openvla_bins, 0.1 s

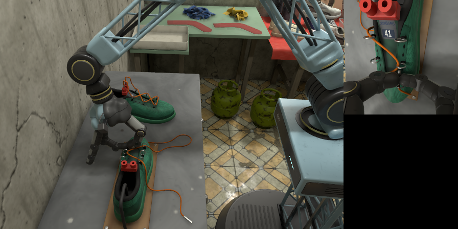R -134 101 830, 29 82 49, -96 22 19, 0, tips 0 -14 158, 30 116 165, 0 7 159, -30 116 164. Camera 701, 1 -76 -65

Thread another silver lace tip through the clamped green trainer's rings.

128 130 127 126 128 128 0 128 126 129 128 126 129 128 130 129 128 126 129
